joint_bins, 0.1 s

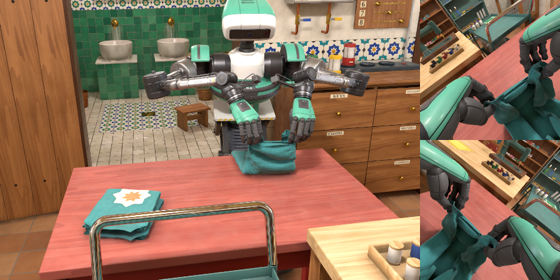R joints 97 37 -76 95 72 -66 40, 597 -33 144, -7 17 -98, 93 38 0, 3, tips 16 42 123, 21 59 126, 4 60 125, -12 54 121, -28 56 109. L joints 92 45 -70 105 61 -75 58, 591 96 142, -1 -18 -98, -100 6 0, 0, tips 15 -47 121, 22 -60 126, 4 -56 125, -12 -52 121, -28 -54 109. Torso joints 175. Base. Camera 1882 -222 644, -93 3 -36, 4 100 -1

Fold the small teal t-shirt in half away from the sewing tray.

128 130 128 131 127 127 130 0 128 128 128 128 128 128 128 128 128 128 128 128 128 128 128 128 129 128 131 128 127 130 0 128 128 128 128 128 128 128 128 128 128 128 128 128 128 128 128 122 127 128
